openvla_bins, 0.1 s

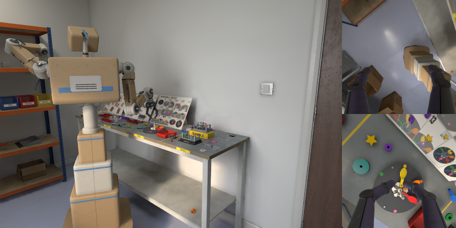R -157 26 1930, 14 91 38, 99 -11 -10, 16, tips 0 -17 146, 0 16 146. L -1007 -208 1770, 1 98 19, 96 -6 26, 126, tips 0 75 146, 0 -74 147. Base. Camera 501, -1 -98 -19

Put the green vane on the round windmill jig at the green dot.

115 127 135 125 104 122 37 128 128 128 128 128 128 128 128 128 128 128 128 255 128 128 128 128 128 128 128 128 128
